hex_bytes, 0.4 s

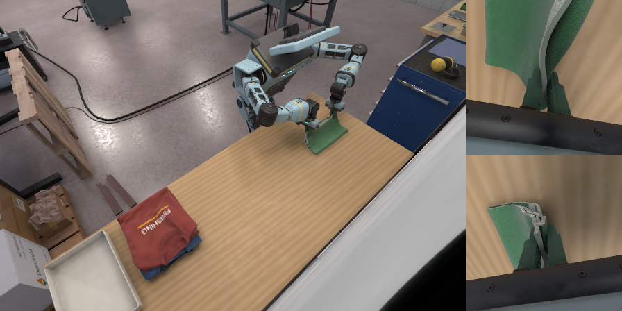R 438 1126 1009, 11 99 -13, -62 17 76, 10. L 633 1130 1166, 11 98 -14, -63 18 76, 10. Base. Camera 1207, -2 80 60, 100 3 0

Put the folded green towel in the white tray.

7FE6815C8829808800F398066815C883A7F780AF43800800800
